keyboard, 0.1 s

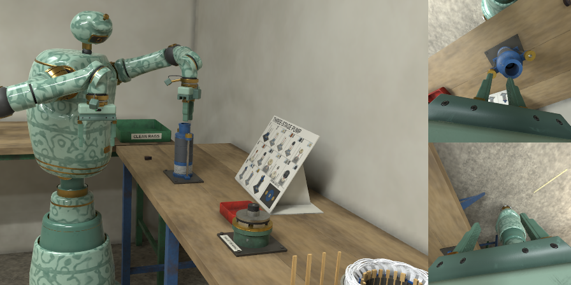R -351 345 1560, 0 100 -1, -94 0 -34, 86. L -86 312 1941, -1 100 -1, 35 1 93, 31. Base. Camera 1412, 1 20 98, 100 -5 0

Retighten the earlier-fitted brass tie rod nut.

L> d1 s5 q11
